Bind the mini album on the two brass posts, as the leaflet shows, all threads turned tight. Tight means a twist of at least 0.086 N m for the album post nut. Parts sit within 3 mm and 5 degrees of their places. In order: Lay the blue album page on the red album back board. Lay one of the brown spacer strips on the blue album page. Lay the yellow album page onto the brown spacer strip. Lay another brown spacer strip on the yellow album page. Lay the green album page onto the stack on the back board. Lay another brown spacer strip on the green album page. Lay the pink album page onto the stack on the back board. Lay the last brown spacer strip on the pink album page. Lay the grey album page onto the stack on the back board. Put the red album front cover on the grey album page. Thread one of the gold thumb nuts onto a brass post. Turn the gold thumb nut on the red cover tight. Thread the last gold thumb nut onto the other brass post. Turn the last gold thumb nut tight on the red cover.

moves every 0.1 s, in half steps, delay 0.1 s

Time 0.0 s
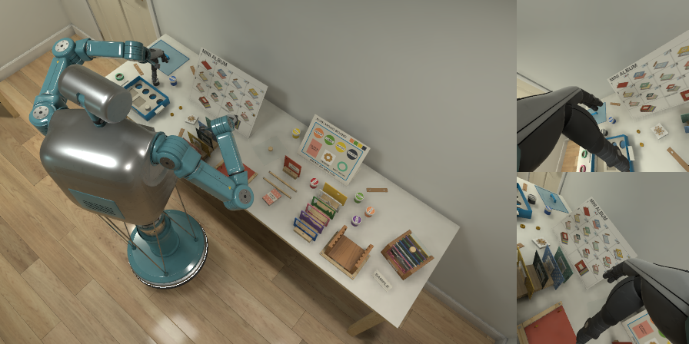C560 R479844498500600500528500596096t515488623i521606624m504606625e491827412 L405806554500600500471500404096t515512623i521394624m504394625e326771540

hold
Lm500502500
Li498500500m500519499
Li496500500m500544485
Li495500500m501555462
Lm502540457
Li498500500m502517469
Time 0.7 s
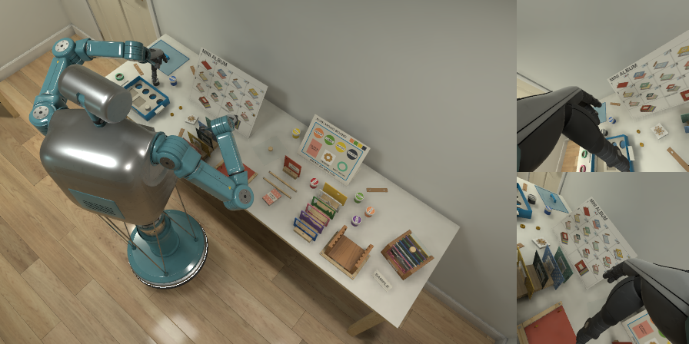C560 R479844498500600500528500596096t515488623i521606624m504606625e491827412 L405807554500600500471500404073t515512623i516395624m505452591e326771540

Lm501504487
Lm500501494
Li500501500m500500496
R507504508502502503500t500506501i500494501m500494500 L490500499500502500500t500494501i500506501
R519508521506504510500t500511501i500489501m500488500 L477500497500506500500t500489501i500511501
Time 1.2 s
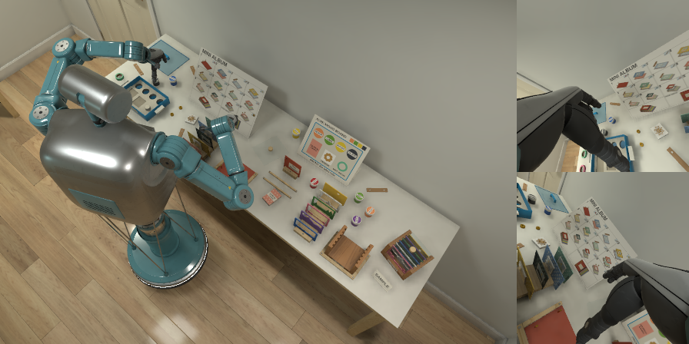C560 R479844498499600500529500596096t515489624i521604625m504605625e490828412 L404806554500600500471500404069t515511623i516397624m506456575e325771540

R532514537511508519500t500511501i500488501m500488500 L456514495500508500500t500488501i500514498m500500499
R542518550515510526500t500512500i500488500m500488500 L432538493500508500500t500489499i500514492
R549522557519512529500t500512500i500489500m500488500 L417554492500508500500t500489493i500514484
R552524560520514530500t500512500i500490500m500488500 L412560490500506500500t500488485i501511485
R548524556520514530500t500512500i500489500m500488500 L412560490498506501500t500490484i501510491
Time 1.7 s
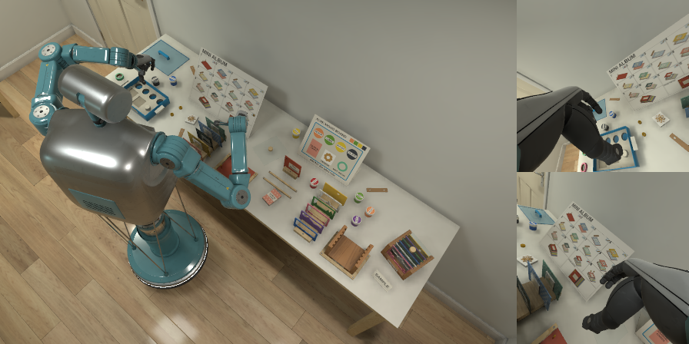C560 R489849512476596514538496592061t515509624i521584626m504585625e487833416 L386816552500600501464501407036t516490618i516422610m506456574e305778539

R542524550520512530500t500511500i500489500m500488500 L413558489498508501500t501491489i501510498e399526468
R528526537520512530500t500510500i500488500m500488500 L413558489500508500500t501488495i500505500e403522459
R513526518518514531500t500509500i500487500m500488500 L412560490500506500500t501493499i500501500e402522450
R492526498517514530500t500510500i500494500m500495500 L412560490498506501500t500495498i501507497m500500499
R472526479519512529500t500509500i500494500m500494500 L412558490498508501500t500502500i500502500m500501500
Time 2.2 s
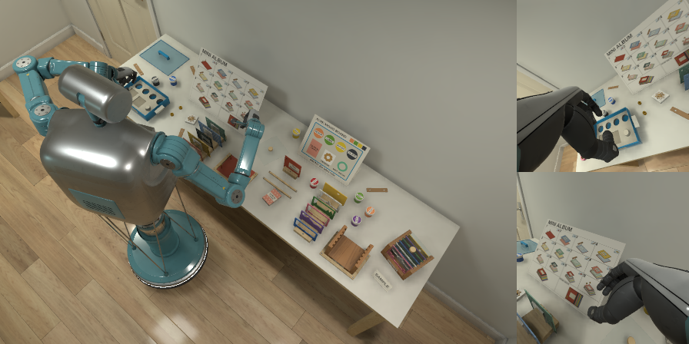C560 R494855520453582534550494586028t515524625i521567626m504567625e480839418 L363832549500600500458500409018t517477607i517431607m506456574e278785527

R459526468520512530500t500504499i500495499m500497499 L411560489500508500500t500499500m500500501
R452526460518512531500t501516495i499485496m500491498 L411560489500508500500t500499500i500501501m500500501
R450528460518512531500t500502499i500497499m500499499 L412560490500508500500t501490497i502509496m500500498
R448532461518512531500t501511497i500494498m500497499 L414558491500508500500t500498500i500499500m500500499
R450542473515512526500t499494502i501507502m500502501 L412558490500508500500m500500501
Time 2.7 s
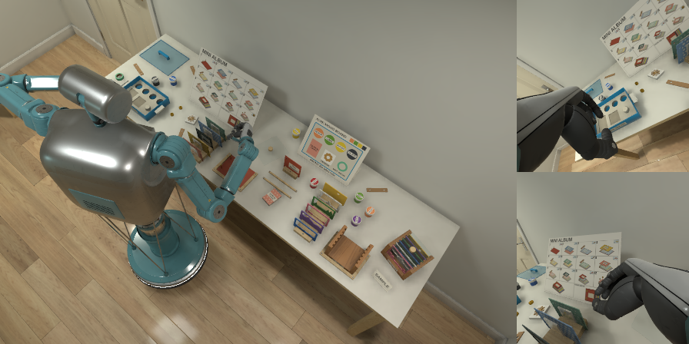C560 R481862511438558552561495579009t516536622i521557624m504562624e460846405 L339848546500600500452500413010t517472605i518437606m506457573e258786505

R451554491510508517500t500501500i500500501m500499500 L412558490500508500500m500500501
R458560508506504510500t499493502i500506501m500502501 L414558491500508500500
R467558519i500503501 L419556491500508500500
R475550521e495504512 L432546493500506500500
R479542519e505502509 L450534494500504500500
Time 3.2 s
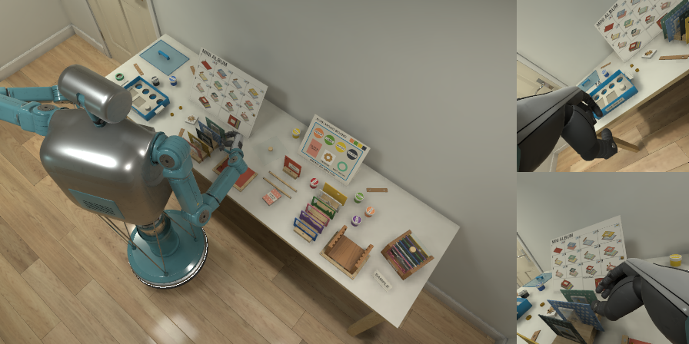C560 R471876513435549558565497576017t515531624i521563626m504563625e449848406 L317863544500600500445500416015t517474607i517431608m506457574e250780489

R486528512 L471520498
L488508500
R500502500
hold
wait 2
R491508508
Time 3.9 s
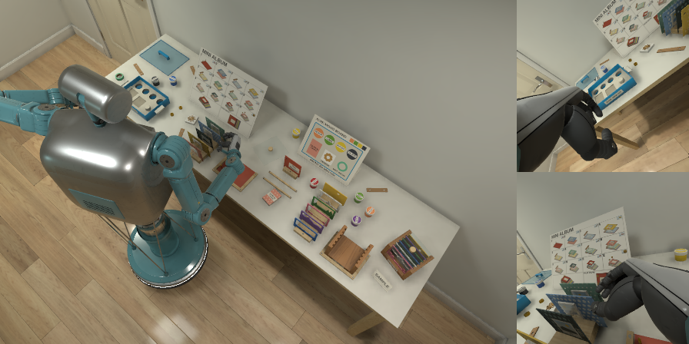C560 R469879515435550557565497576018t515531624i521563626m504563625e449849407 L314865543500600500445500417015t517474607i517431608m506457574e249779487

R481516515
R477518520498500501500e503502510
R480516521e515498505
R482516517e508500507
R483514514
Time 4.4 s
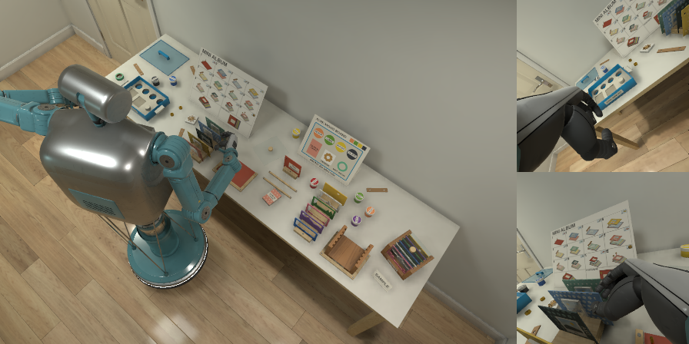C560 R464883519435550557565498576018t515531624i521563626m504563625e450849409 L314865543500600500445500417015t517474607i517431608m506457574e249779487

hold
R495502503
hold
R500500500
Rt500502500i500496499m500498500
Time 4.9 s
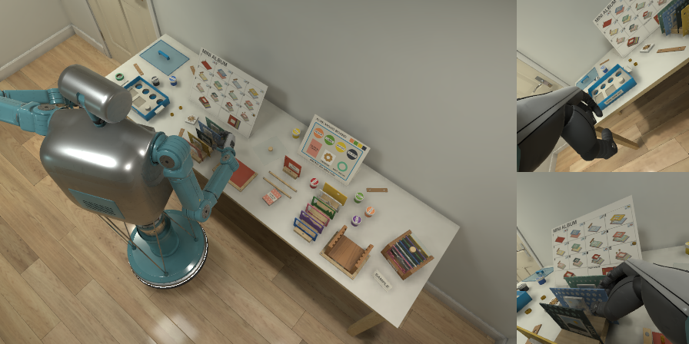C560 R463885520435550557565498576018t515531624i521563626m504563625e449850410 L314865543500600500445500417015t517474607i517431608m506457574e249779487

Rt500504500i500493499m500495500
Ri500494500
Rt500504500i500496500m500495500
Rt500503500i500495500m500495500
Rt500503500i500495500m500495500
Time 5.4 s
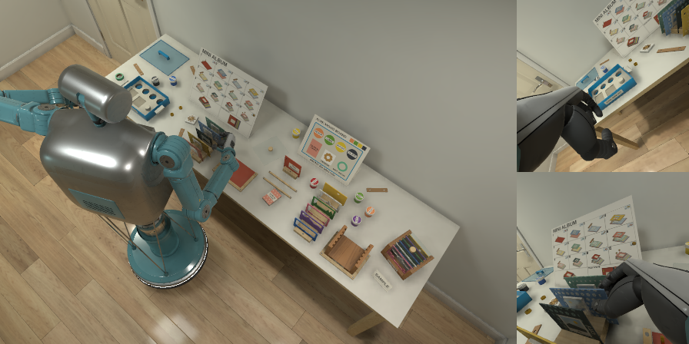C560 R463885520435550557565498576006t515535624i521555625m504556625e449850410 L314865543500600500445500417015t517474607i517431608m506457574e249779487

Rt500503500i500495500m500495500
Rt500504500i500499500m500496500
R500496500m500500499
R500478500i500496499m500498499
R502456499502500499500t501509497i499490497m500495498
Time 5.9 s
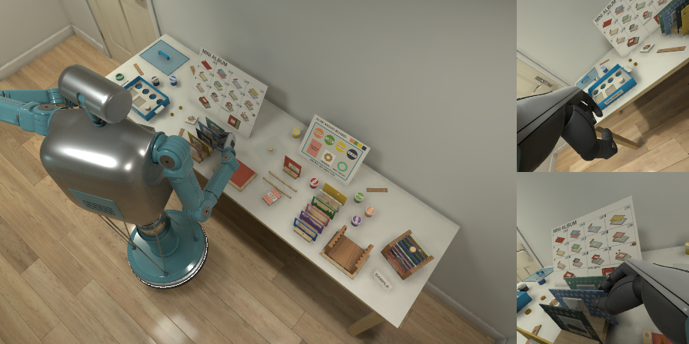C560 R463883520435550557565498576000t515538624i521553626m504554625e449849409 L314865543500600500445500417015t517474607i517431608m506457574e249779487

R504432495t502517493i498486494m500493497
R506414494t503520492i498486494m501493497
R509400492t503521491i499486494m501493497
R512398489499498503500t503520492
R518410483492500509500e528494500
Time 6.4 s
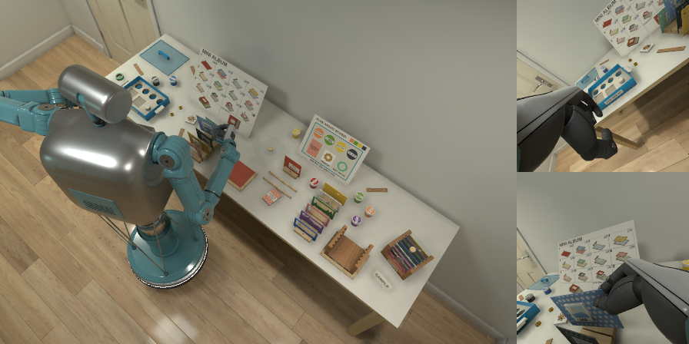C560 R465860518435550557565498576000t515539624i520551626m504551625e453848406 L314865543500600500445500417015t517474607i517431608m506457574e249779487

R524432477481500515500e537492504
R527464475475502521500
R528490477473502525500
R530504476473502525500
R530506476472502523500
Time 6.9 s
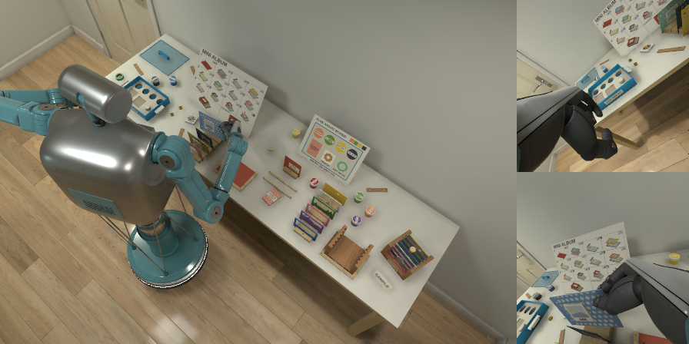C560 R471851512426549547564526573000t515539624i520550626m504551625e463845407 L314865543500600500445500417015t517474607i517431608m506457574e249779487

R527506475470502524500
R527506475470502524500
R527506475470500524500
R530506476472500523500
R530508476472502523500
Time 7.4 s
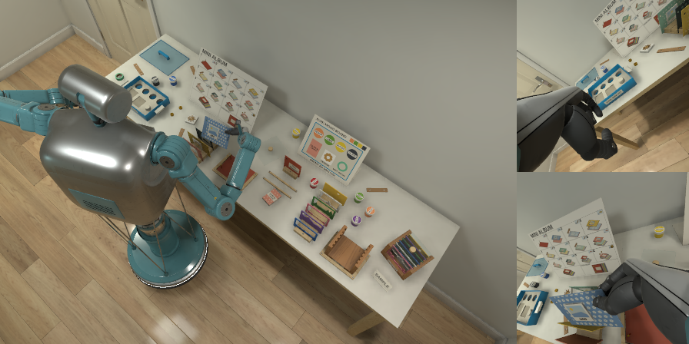C560 R479853505417543536555558560000t515539624i520550626m504551625e475840409 L314865543500600500445500417015t517474607i517431608m506457574e249779487

R527508475470502524500
R526512474470502524500
R530518472469502522500
R532528471468504520500
R533534470468504520500
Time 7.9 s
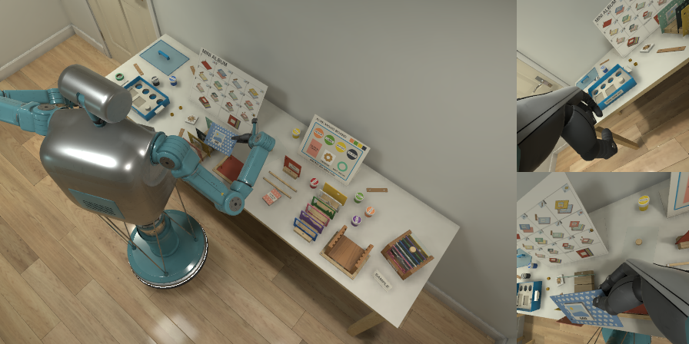C560 R486857497410533527542582539000t515539624i520550626m504551625e483834411 L314865543500600500445500417015t517474607i517431608m506457574e249779487

R532542468469504518500
R534546467468504516500
R536548466466504517500
R536550466466504517500
R534550467466504517500e529478527
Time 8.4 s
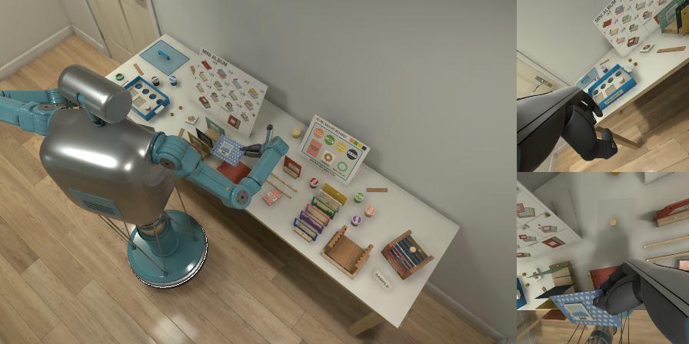C560 R495869488406524522527596510000t515539624i520550626m504551625e490830416 L314865543500600500445500417015t517474607i517431608m506457574e249779487

R532552468468504516500e529478532
R525560475474502508500e517490534
R514566485482502501500
R504560495489500497500
R500546500494500494500
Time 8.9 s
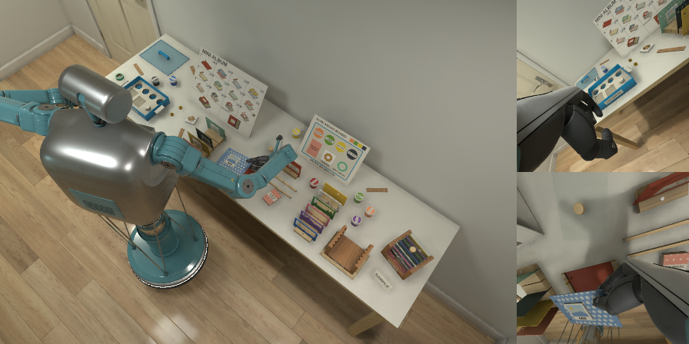C560 R501884482404522520520597490000t515539624i520550626m504551625e493828425 L314865543500600500445500417015t517474607i517431608m506457574e249779487

R500526500
hold
hold
hold
R500510500499506503500
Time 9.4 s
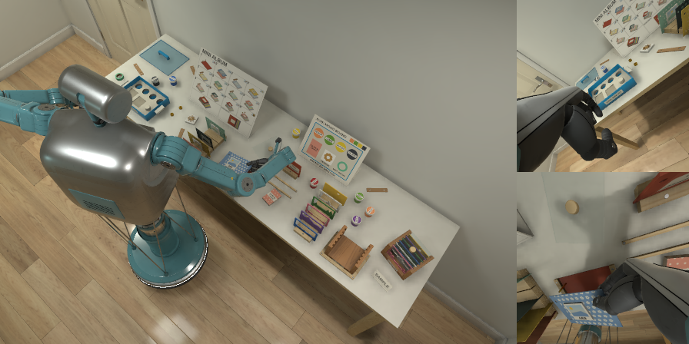C560 R501887482405524520522597489000t515539624i520550626m504551625e493829426 L314865543500600500445500417015t517474607i517431608m506457574e249779487

R499520498500510504500
R498522497501512506500
R500518496500512504500
R499512498
hold
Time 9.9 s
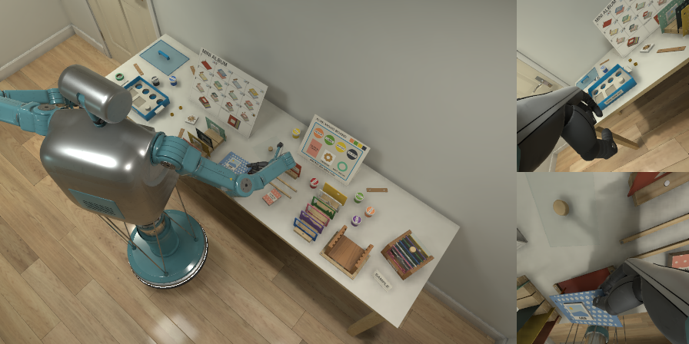C560 R501892482406520528517598487000t515539624i520550626m504551625e491831426 L314865543500600500445500417015t517474607i517431608m506457574e249779487

hold
hold
R502500499
R502502499503500501500
hold
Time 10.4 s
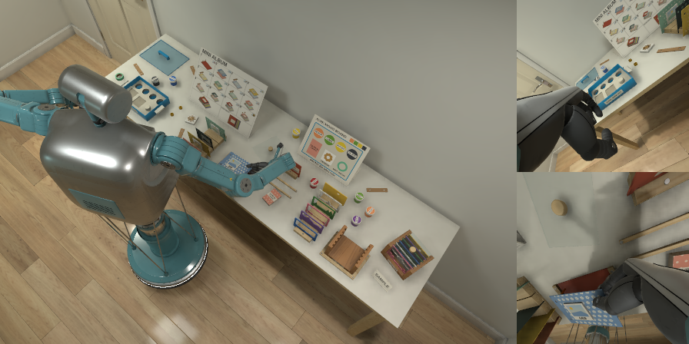C560 R501892482406520528517598488000t515539624i520550626m504551625e491831426 L314865543500600500445500417015t517474607i517431608m506457574e249779487

R500504500
R500506500
R500510500
R501510502
R501510502m500494497
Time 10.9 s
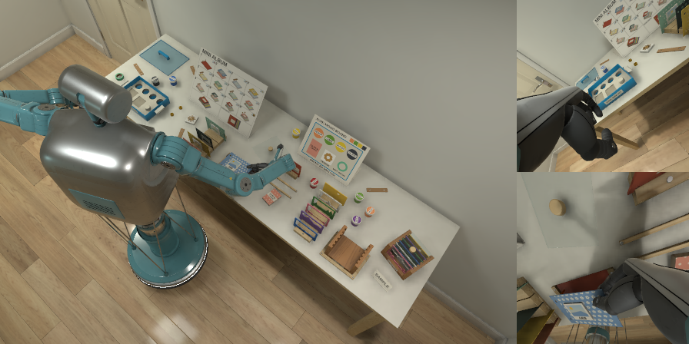C560 R501894482406520528517598488000t515539624i520550626m504551625e491831428 L314865543500600500445500417015t517474607i517431608m506457574e249779487

R500510500
R499510498
hold
hold
hold
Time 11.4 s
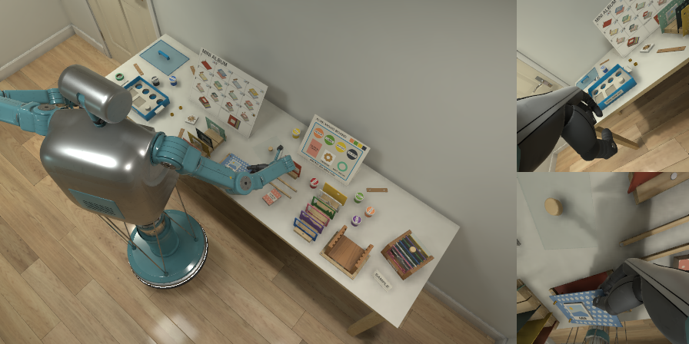C560 R501896482406520528517598488000t515539624i520550626m504551625e491831429 L314865543500600500445500417015t517474607i517431608m506457574e249779487

R499502503496500498500
R498502504494500494500
R497502502493500492500
R497504499493500492500
R498504501493500492500
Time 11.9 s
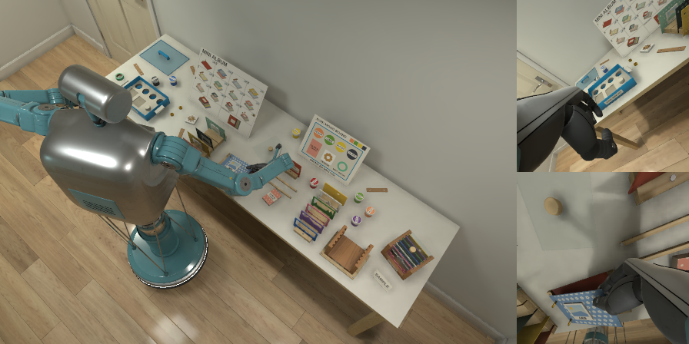C560 R500897482407526527522596484000t515539624i520550626m504551625e490831427 L314865543500600500445500417015t517474607i517431608m506457574e249779487

R498502504493500492500
R498502504493500492500
R498504501494500494500
R500502500497500495500
R500500500t502521491m500495498
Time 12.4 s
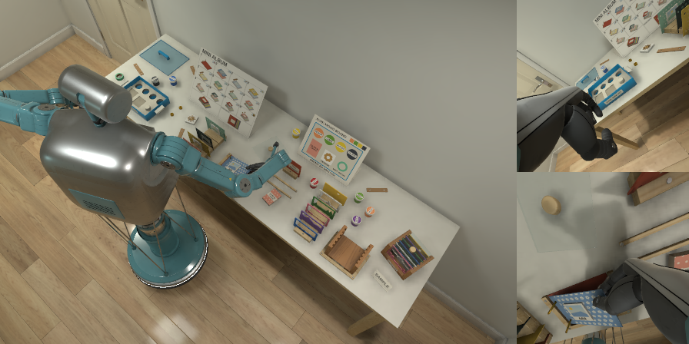C560 R500898483409533526528594479000t515539624i520550626m504551625e490831426 L314865543500600500445500417015t517474607i517431608m506457574e249779487

R500500500
hold
Rt502516494i500490496m501496498
R500500500499500494500t501505498i500496498m500499499
R500500500497500486500t500499500i499500500m500501500
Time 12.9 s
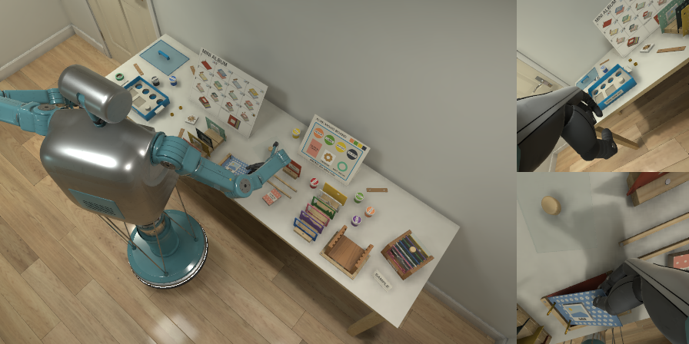C560 R500898483410535525530593478000t515539624i521551626m504552626e490831425 L314865543500600500445500417015t517474607i517431608m506457574e249779487

R497498499494500481500t500499500i499501500m500501500
R498498501494500481500t500499500i500502500m500502500
R500502500495500480500t500498500i500502500m500502500
R501504497495500480500t500494500i500508500m500507500
R502502496494500478500
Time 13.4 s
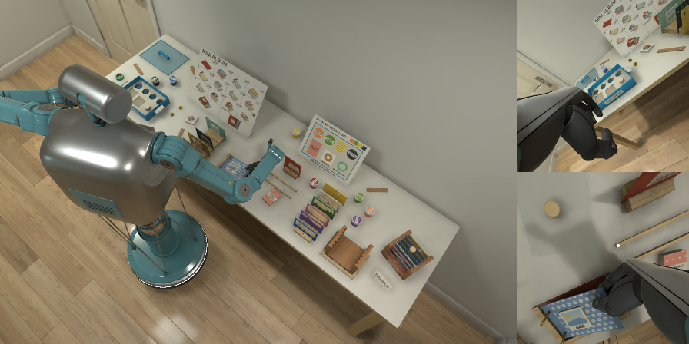C560 R500899483418552523546585474005t514535624i520555626m504556626e490831419 L314865543500600500445500417015t517474607i517431608m506457574e249779487

R504502495493500479500t501497500
R506502494493500479500t501501500i501502500
R508504493495500480500
R508504491495500480500m501502500
R511500487493500479500m501503500
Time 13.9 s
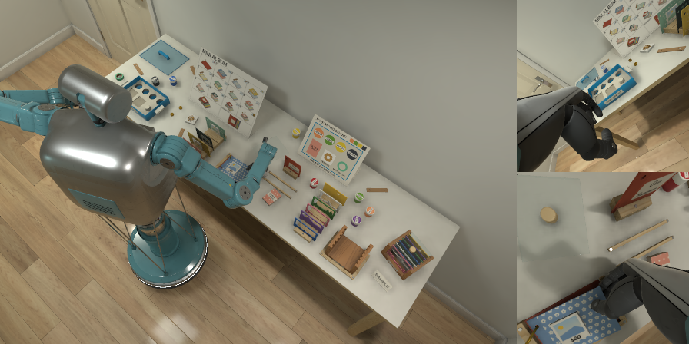C560 R502900481430568520562572470010t515534624i521560626m504558625e490829414 L314865543500600500445500417015t517474607i517431608m506457574e249779487

R520494482493500479500m500504501
R527480478493500476500m500503501
R522446478495500471500m499500500
R513416486496496468500m500499500
R498424501506486478500e521456468
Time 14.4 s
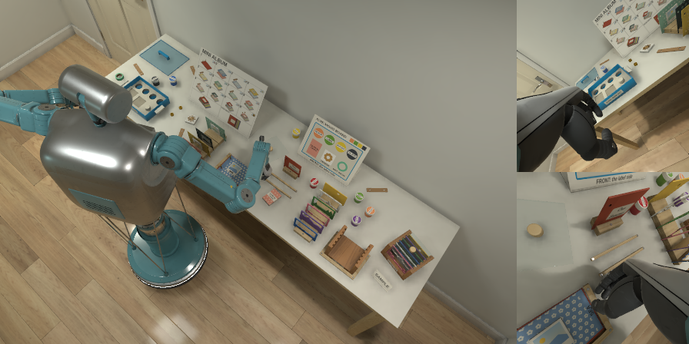C560 R508890476449585515578553467012t515534624i521560626m504561625e493822407 L314865543500600500445500417015t517474607i517431608m506457574e249779487

R489448513516478488500
R484470521523474496500
R483478523527474499500
R482482522526472501500
R482482522526472501500
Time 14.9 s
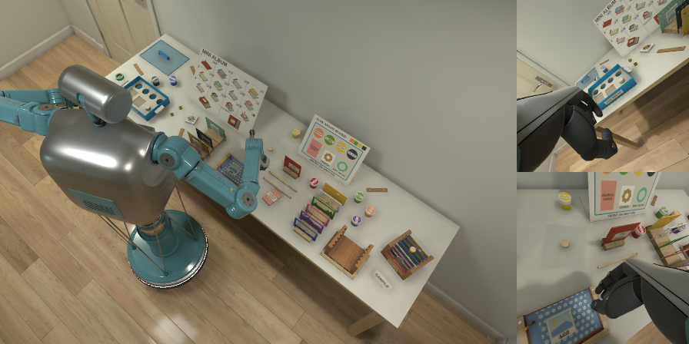C560 R504881481450584521585552496012t515534624i521560626m504560625e493818400 L314865543500600500445500417015t517474607i517431608m506457574e249779487

R482484524526472501500
R481484523526474501500
R481482523526474501500
R482482522526472501500
R483482523528472500500
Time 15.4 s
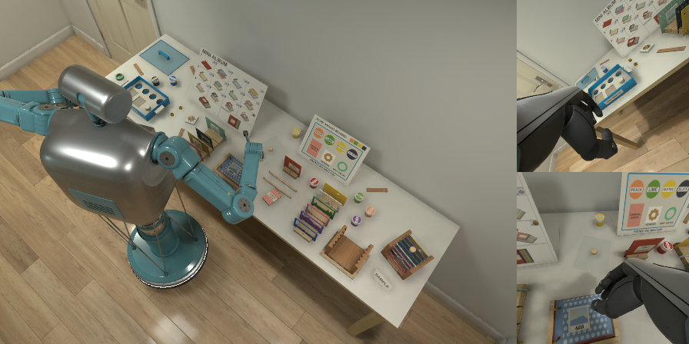C560 R499876487443578526581550530012t515534624i521560626m504560625e490818395 L314865543500600500445500417015t517474607i517431608m506457574e249779487

R483484523526474501500
R482484524526474501500
R481484523525472500500
R481482523525472500500
R482482524526474501500
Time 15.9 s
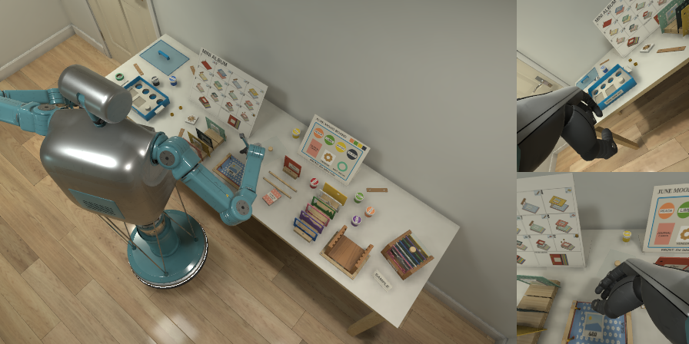C560 R493871493436571528570539560012t515534624i521560626m504560625e489819394 L314865543500600500445500417015t517474607i517431608m506457574e249779487

R483482523526474501500
R483482523526472501500
R483484523526472501500
R482484524527472499500
R482484524527474499500
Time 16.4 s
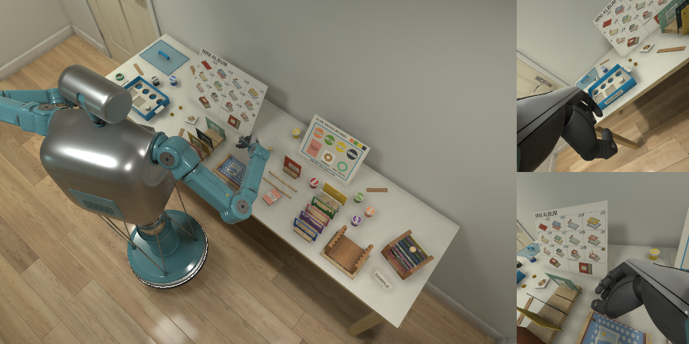C560 R489866500428564528551522583012t515534624i521560626m504560625e489822398 L314865543500600500445500417015t517474607i517431608m506457574e249779487

R482482524525474500500
R481484523523474501500
R482484522523474501500
R487488517519480501500
R491492512514486501500
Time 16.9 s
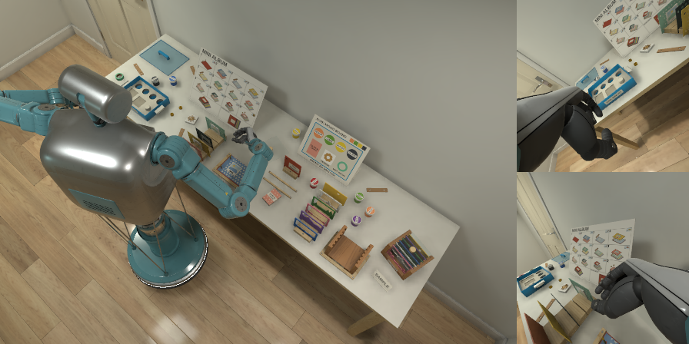C560 R484862505422558524531503595012t515534624i521560626m504560625e487829405 L314865543500600500445500417015t517474607i517431608m506457574e249779487

R497494506
hold
hold
hold
B501496495
B503484482
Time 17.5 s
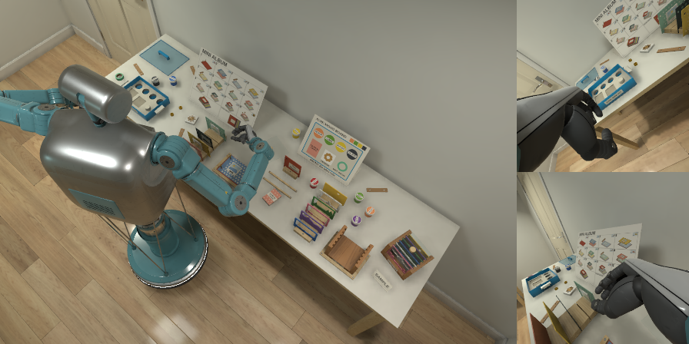C560 R483861506421557523529500596012t515534624i521560626m504560625e487830406 L314865543500600500445500417015t517474607i517431608m506457574e250779488

B505469465
B507456450
B508450443
B507452445
B506460454
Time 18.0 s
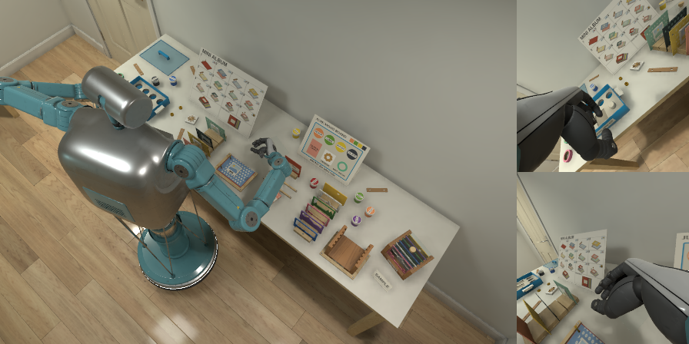C560 R514861484426557536544500590012t515534624i521560626m504560625e502830382 L353865549500600500432500427015t517474607i517431608m506457574e284779506

L496500500500500500500 B504473469
B502489487
hold
hold
hold
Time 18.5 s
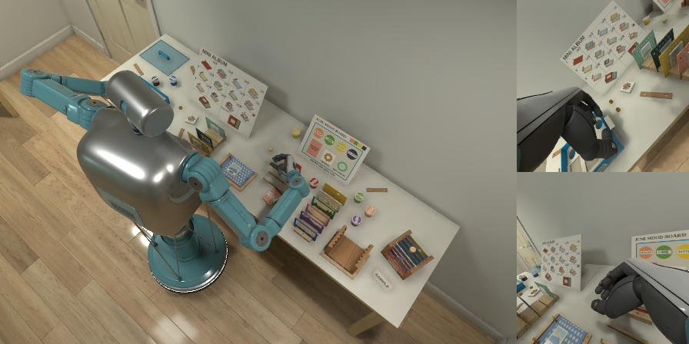C560 R527861472429557542551500586012t515534624i521560626m504560625e505830374 L371865549500600500426500433015t517474607i517431608m506457574e295779510

hold
hold
hold
hold
hold
